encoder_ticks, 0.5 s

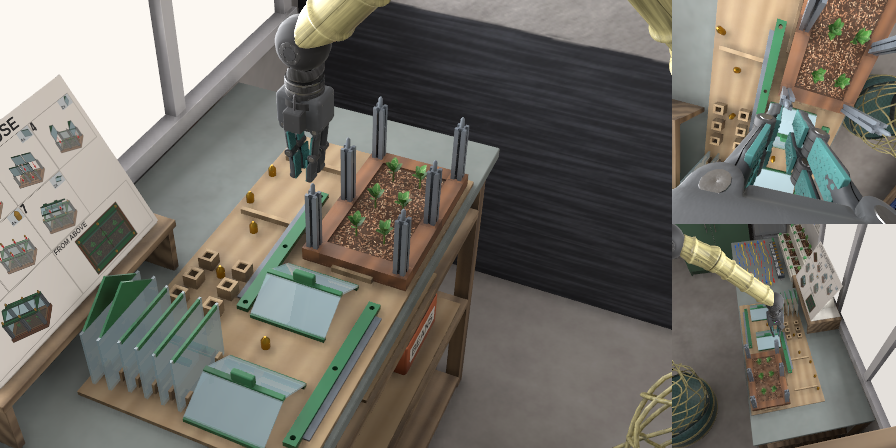R joints 141 -1 -20 104 21 -41 86, 721 -381 231, 0 1 -100, -89 46 0, 16. Torso joints 635. Camera 701 896 1188, -2 -76 -65, -100 3 -1
3652,2032,1825,3234,2287,1584,3030,16,635

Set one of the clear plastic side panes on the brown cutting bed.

3611,1946,1872,3146,2325,1525,3118,16,635
